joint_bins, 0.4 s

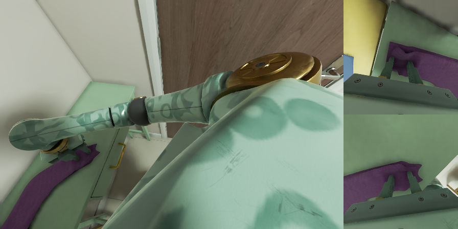R joints 59 -7 -60 66 83 -123 118, 487 53 837, 0 0 -100, -30 -95 0, 36. L joints 100 63 -123 105 102 -70 101, 432 352 837, 0 -1 -100, 61 -79 1, 36. Torso joints 323. Base. Camera 113 -56 1345, 32 -44 -84, -81 -59 0

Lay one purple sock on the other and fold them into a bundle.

133 133 132 144 147 109 147 76 142 133 131 137 141 111 132 83 128 128 128 128
